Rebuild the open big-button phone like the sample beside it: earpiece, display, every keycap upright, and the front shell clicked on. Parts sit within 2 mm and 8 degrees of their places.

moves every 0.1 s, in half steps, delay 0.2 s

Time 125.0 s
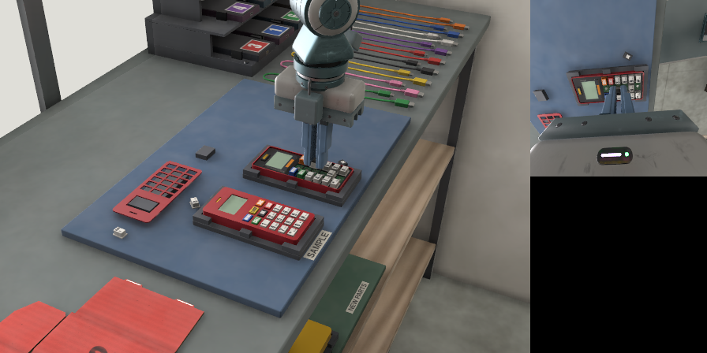C534 R517624446501600500589499454007e584510459

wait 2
R500504500
R500510502
R500512502
R500510500
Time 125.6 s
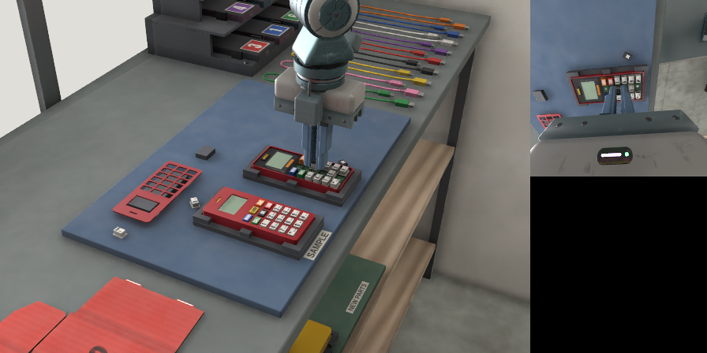C534 R517624446501600500589499454007e583510459

R500508500
R500506500500500500510
R500502500500500500507
hold
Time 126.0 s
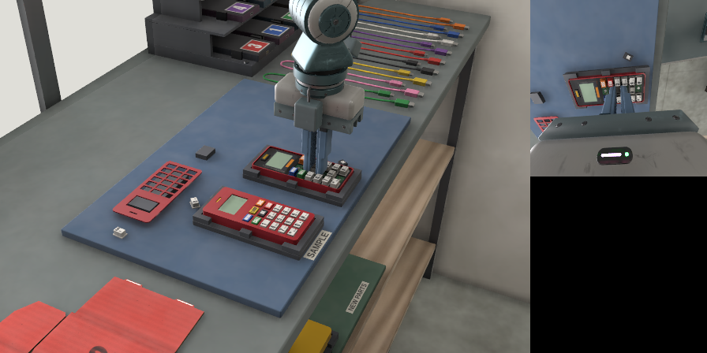C534 R517627446501600500589499454007e582511459

hold
hold
hold
R500490500
R500480502498502500500
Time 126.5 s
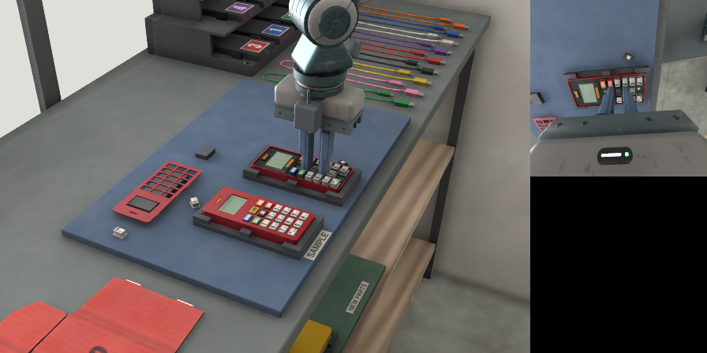C534 R517627446501600500589499454014e582511459

R503468514498512500500
R508466534500526500500
R516476571500544500500
R524490605500558500500
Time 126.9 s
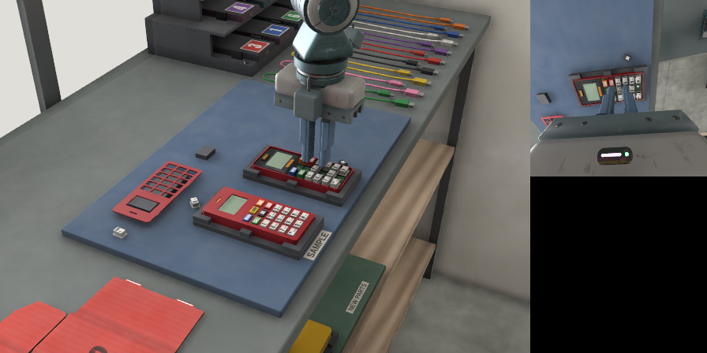C534 R517622448501600499586499449014e584509459

R529498629500566500500
R529500631500566500500
R530500633500564500500e524512537
R529502631500564500500e520516539
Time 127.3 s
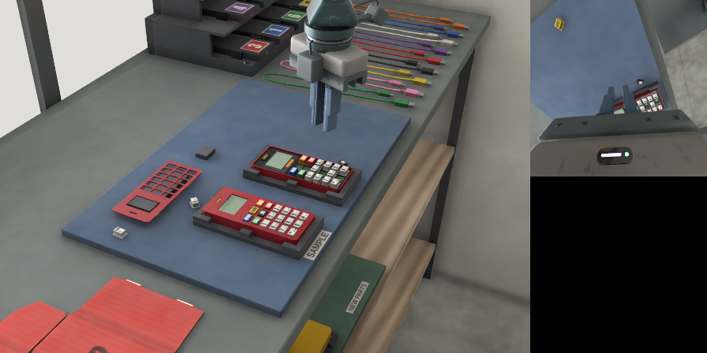C534 R522620470501600499558499419014e590507461

R529508621502564500500e512518533
R524514601502560500500
R514522567500546500500
R508526538500530500500
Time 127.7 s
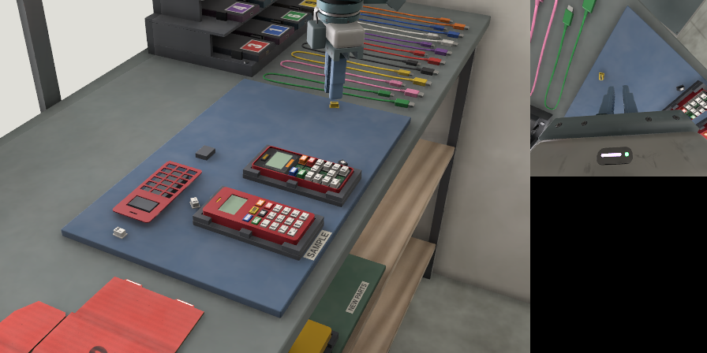C534 R528621495500600500516499401014e595510469

R503522514500514500500
R500512502
R500506500
hold
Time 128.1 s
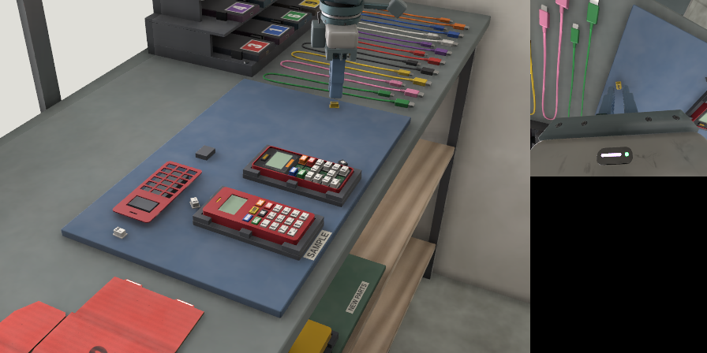C534 R530626502500600499497499400014e593514472

hold
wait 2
R500508498
R500516498
R500520500
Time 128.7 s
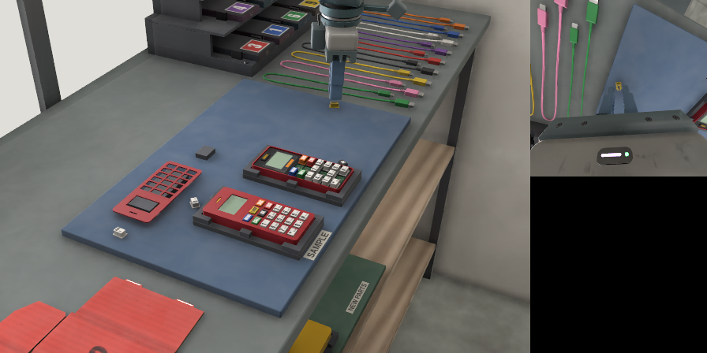C534 R530626502500600499498499400014e593514473

R500516500
R502512500
R500508500
hold
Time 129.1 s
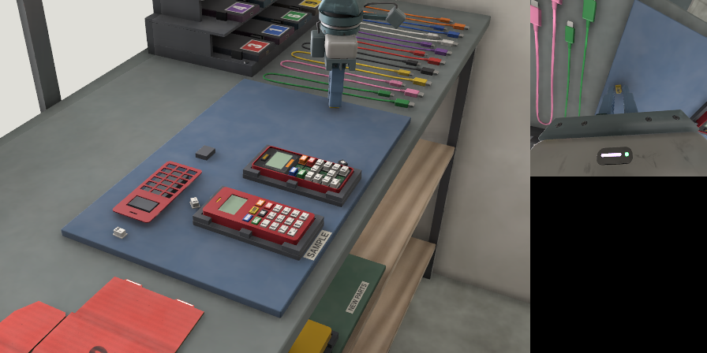C534 R530630502500600499498499400014e592516473

hold
R500500500502500500492
hold
hold
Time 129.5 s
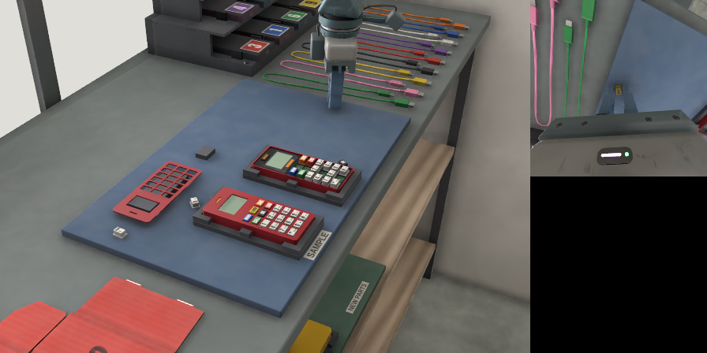C534 R530631502500600499498499400011e592516474

hold
R502500500498500500497
hold
hold
hold
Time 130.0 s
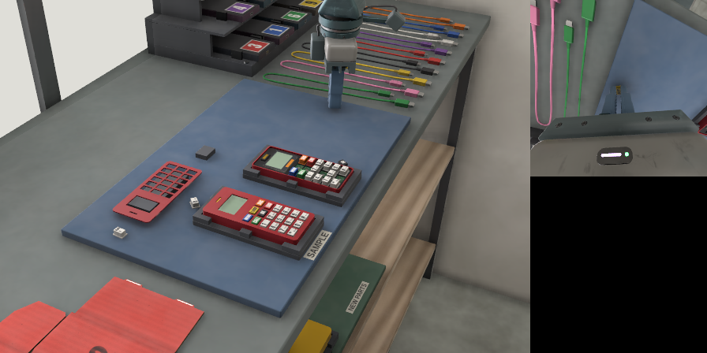C534 R530631502500600500498500400007e591516474

R500490500502500500500
R498480498504504500500
R495468486502524500500
R488462469500548500500
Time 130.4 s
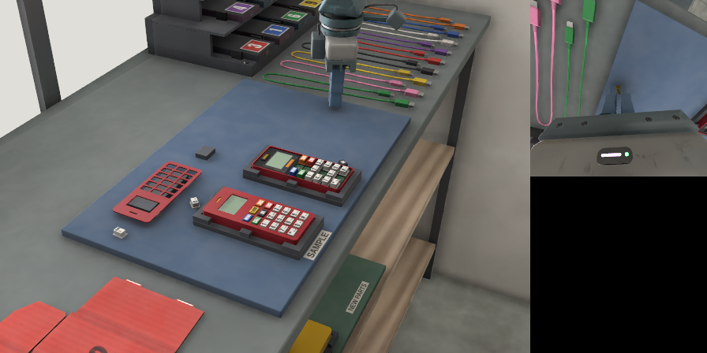C534 R530629502500600500497500400007e592516473

R476460433500580500500
R466464400500604500500
R459478378500616500500
R457492374498618500500
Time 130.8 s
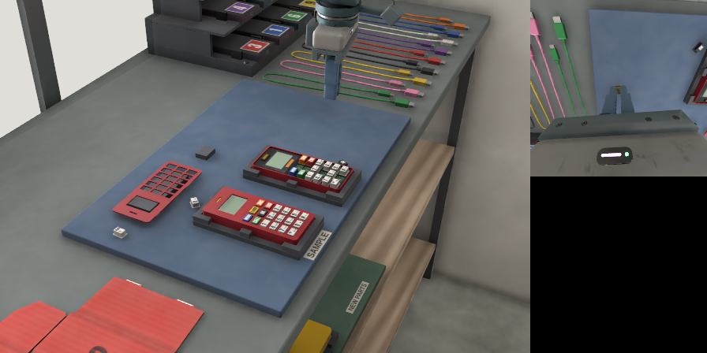C534 R526622493501600501457501410007e590510465

R455500374498618502500e461488420
R457502374500620502500e463492422
R461504386500618500500e465496422
R466510404498612500500
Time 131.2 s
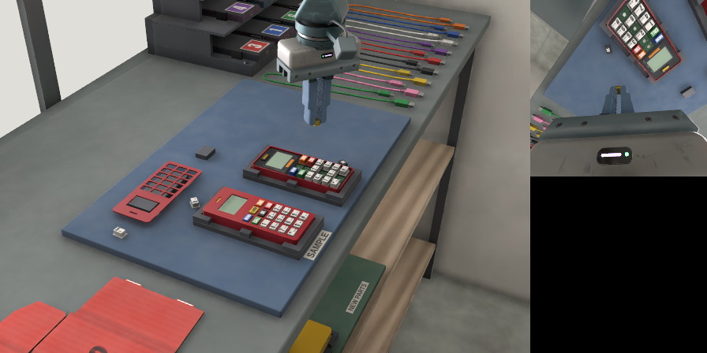C534 R517620467500600501404501471007e582505447

R476516435498586500500
R488516465500556500500
R497514488500528500500
R500510498
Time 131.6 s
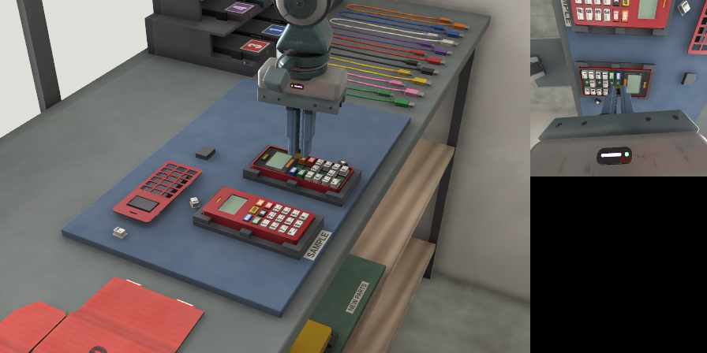C534 R511622450501600501408501539007e575505433

hold
hold
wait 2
R500500500
hold
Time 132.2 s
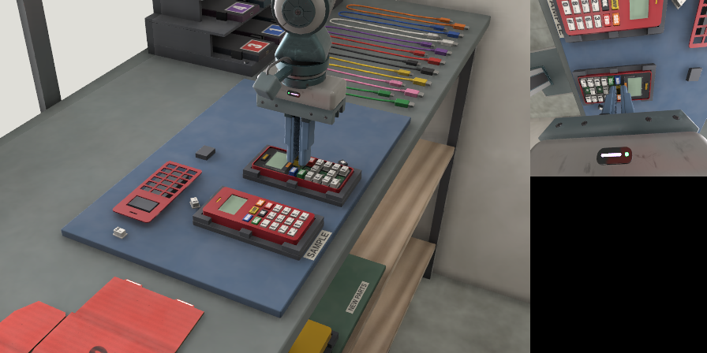C534 R511624449501600501411500546007e574506431

hold
R502504500500498500500
R504508500
R504508500
R502506500
R500506500
R500504500500498500507
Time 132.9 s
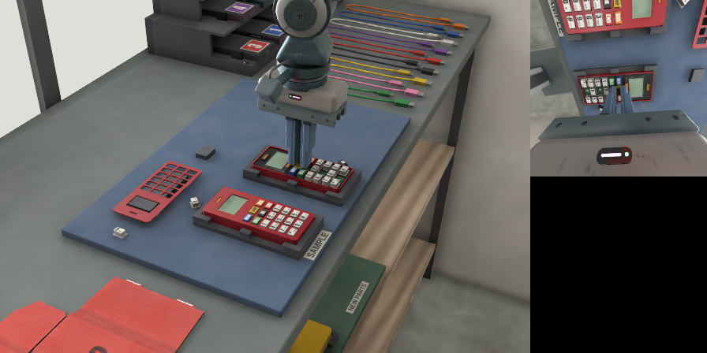C534 R511625449501600501411500545007e573506432

R500502500
hold
hold
hold
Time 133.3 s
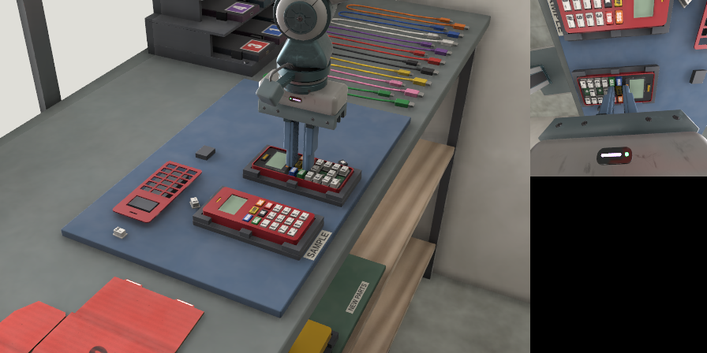C534 R511626449501600501410500544014e573507432

hold
R500490500
R502480502500504500505
R516470507500518500500
R537470516500536500500
R566484530500558500500
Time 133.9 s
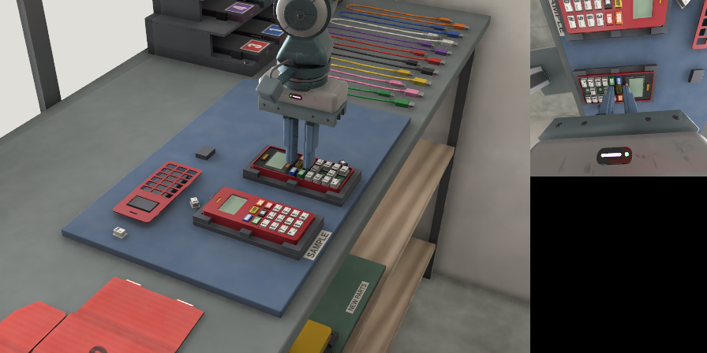C534 R511624449501600501411500545019e574506431

R586504539500572500500
R572522532500562500500
R543528518500540500500
R516524507500518500500
